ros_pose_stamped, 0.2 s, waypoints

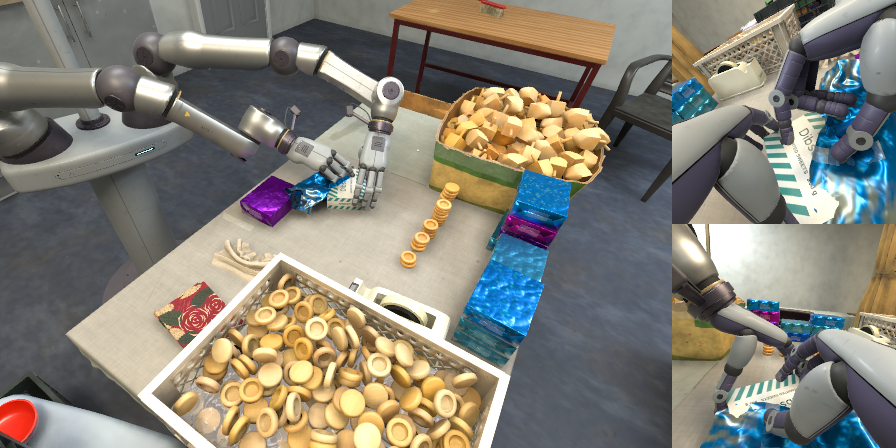R 564 454 64, 26 58 -77, 94 5 35, 15, tips 19 26 136, 25 80 138, 5 36 99, -11 31 88. L 602 489 28, -7 -16 -99, -74 67 -5, 106, tips 18 19 131, 29 -123 132, 6 -121 134, -18 -118 133. Camera 1157 -66 657, -54 46 -70, 62 78 4
right_pose: {position: {x: 0.5637, y: 0.4541, z: 0.0643}, orientation: {x: -0.611, y: -0.717, z: -0.322, w: 0.096}}
right_gripper: {position: 0.0155}
right_thumb: {thumb_x: 0.0188, thumb_y: 0.0260, thumb_z: 0.1360}
right_index: {index_x: 0.0250, index_y: 0.0798, index_z: 0.1383}
right_middle: {middle_x: 0.0055, middle_y: 0.0362, middle_z: 0.0985}
right_ring: {ring_x: -0.0109, ring_y: 0.0308, ring_z: 0.0878}
left_pose: {position: {x: 0.6020, y: 0.4894, z: 0.0282}, orientation: {x: 0.405, y: -0.910, z: 0.056, w: 0.065}}
left_gripper: {position: 0.1056}
left_thumb: {thumb_x: 0.0178, thumb_y: 0.0190, thumb_z: 0.1310}
left_index: {index_x: 0.0293, index_y: -0.1233, index_z: 0.1320}
left_middle: {middle_x: 0.0055, middle_y: -0.1209, middle_z: 0.1341}
left_ring: {ring_x: -0.0178, ring_y: -0.1182, ring_z: 0.1332}

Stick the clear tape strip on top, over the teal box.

right_pose: {position: {x: 0.5611, y: 0.4545, z: 0.0582}, orientation: {x: -0.610, y: -0.719, z: -0.319, w: 0.095}}
right_gripper: {position: 0.0304}
right_thumb: {thumb_x: 0.0118, thumb_y: 0.0110, thumb_z: 0.1370}
right_index: {index_x: 0.0252, index_y: 0.0800, index_z: 0.1383}
right_middle: {middle_x: 0.0055, middle_y: 0.0360, middle_z: 0.0988}
right_ring: {ring_x: -0.0108, ring_y: 0.0309, ring_z: 0.0880}
left_pose: {position: {x: 0.6019, y: 0.4892, z: 0.0285}, orientation: {x: 0.406, y: -0.910, z: 0.053, w: 0.067}}
left_thumb: {thumb_x: 0.0173, thumb_y: 0.0135, thumb_z: 0.1324}
left_index: {index_x: 0.0344, index_y: -0.1132, index_z: 0.1358}
left_middle: {middle_x: 0.0005, middle_y: -0.1164, middle_z: 0.1346}
left_ring: {ring_x: -0.0181, ring_y: -0.1181, ring_z: 0.1332}
